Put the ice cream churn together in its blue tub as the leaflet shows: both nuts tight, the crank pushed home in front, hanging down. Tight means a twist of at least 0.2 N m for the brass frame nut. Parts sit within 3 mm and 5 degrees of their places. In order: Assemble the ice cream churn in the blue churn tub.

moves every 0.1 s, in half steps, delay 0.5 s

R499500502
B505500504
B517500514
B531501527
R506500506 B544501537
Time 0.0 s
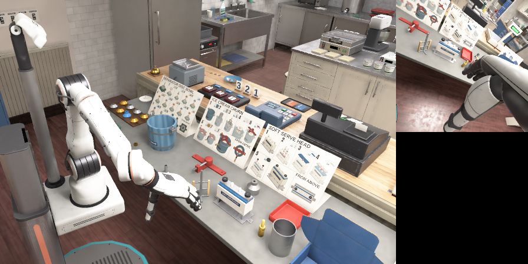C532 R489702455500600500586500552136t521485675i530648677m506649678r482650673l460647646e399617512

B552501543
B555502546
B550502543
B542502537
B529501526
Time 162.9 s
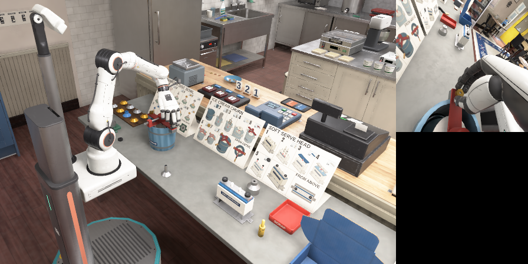C532 R476730651501600501512501401015t520548676i533585677m509585677r486558581l469559573e413623602

R503498494503604503500t505527490i498487495m499488495
R501498496504588501500i498486495
R501498496503566500500t504520493i498489496m500491496
R501496496503534500500t501507498i499497499m500497499
R500496497503506500500t500499500i500501500m500501500
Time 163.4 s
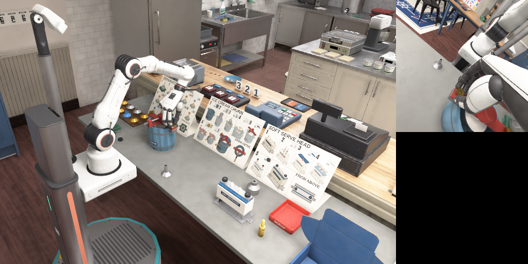C532 R477730651501600499424500435015t520549676i533586677m508586677r486561580l469559572e430632608

R500496497503474500500t500499500i500501500m500501500
R499494499503446500500t500498500i500502500m500501500
R500496500500420500500t500498500i500502500m500502500
R499498501500400500500t500497500i500503500m500503500
R496498502499388499500i500502500m500503499
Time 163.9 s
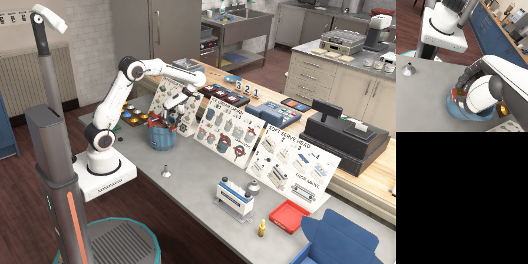C532 R477730650500600499403500476018t520548676i534587678m508587677r486561579l469559572e433631603

R496498499499386499500
R497498500497386500500t501498500m501500500r500498503l501498503
R499498499497384500500t501497500i500501500r500496505l500498504
R497498500499382499500m500500501r500497508l501497508
R496496499500384497500m500501501l500499506
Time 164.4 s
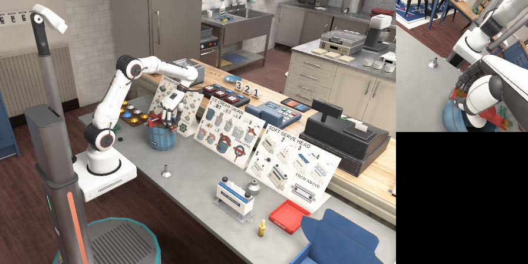C532 R477730651500600501446501416025t520544676i534591678m508591677r486561579l469559572e426630608

R497496497500386497500l501499503
R498496496501388499500r500500503l501500502
R497498497501392499500r500500503l501500502
R496500496501402499500t500501500i500499500m500497500r500500505l501500504
R496500496501418499500t500503500i500496500m500495500
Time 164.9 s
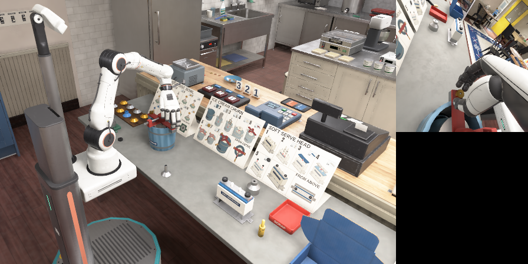C532 R476730651499600500552501415029t521541676i534592678m509592678r486557588l469556579e409621596

R498500496504440498500m500495500
R499498499504468498500t500503500i500496500m500495500l500500501
Rt500503500i500496500m500496500
Ri500496500
Rt501503500i500499500m500498499
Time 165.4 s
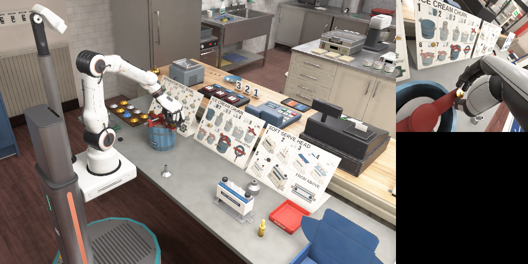C532 R476730650499600498600501493026t521542676i534590678m509589678r486557593l470556584e394616572

R501500499500504500500t502514496i499496498m500493497r500500497l500500497
R500500500500526500500t503524492i498491496m499489494r500500496l501500496
R500500500500550500500t503526491i498489496m499488494r500500496l501501496
R501500501500574500500t503527490i498488496m499488494r500500496l501501496
R503498503500594500500t503527490i498487496r500500496
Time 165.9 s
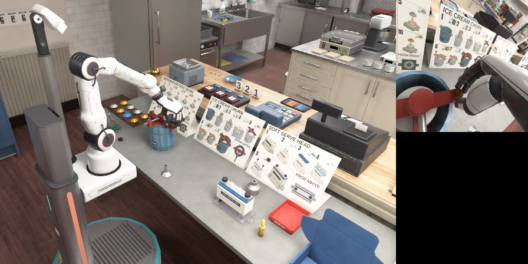C532 R476730650500600500600500507019t521545676i534585678m509585678r486557594l470556585e392617568

R504498504499606501500t503529489i497486495m500488495r500501496l501501497
R506500503499612501500r500501496l500501497
R506500503499614501500
R504500501499614501500r499501496l500501497
R506500500499616501500t505527490i498487496m500488495l500501497
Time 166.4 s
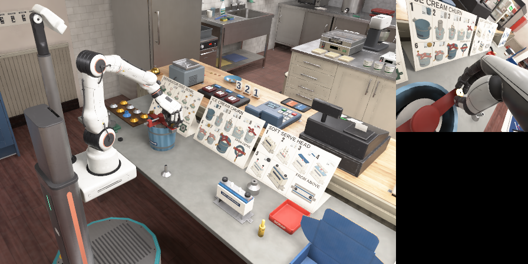C532 R476730650500600501584500445014t521548676i534584677m508582676r486557587l470557578e399617581

R506500500499618501500
R507500498501618501500t504526491r500502498l500501498
R507500498501616501500t504524491i497487495m499489495
R507500495501610501500t504523492i497488495
R505500494503604500500t504522493i497488496m500489496r500501499
